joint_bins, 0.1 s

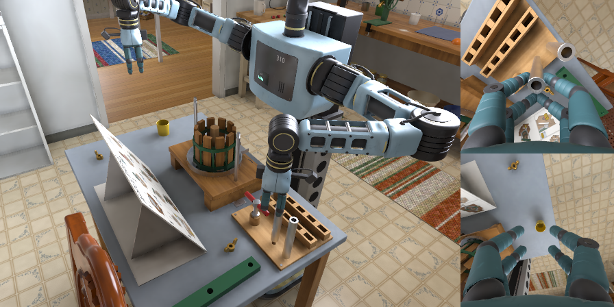R joints 115 68 -95 98 -78 106 -43, 453 -350 291, 0 0 -100, -26 -97 0, 38, tips 19 -27 131, 19 27 131, -19 26 131, -19 -26 131. L joints 115 85 -117 127 -90 87 87, 369 328 137, 0 0 -100, 71 71 0, 15, tips 18 15 131, 19 -16 131, -19 -5 127, -19 5 128. Torso joints 629. Base. Camera 807 749 734, -47 -66 -59, -83 56 4

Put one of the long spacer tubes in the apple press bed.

128 128 128 128 128 128 128 85 128 128 128 128 128 128 128 128 128 128 128 128 133 127 135 126 136 137 128 0 128 128 128 128 127 129 128 128 128 128 129 129 128 128 128 128
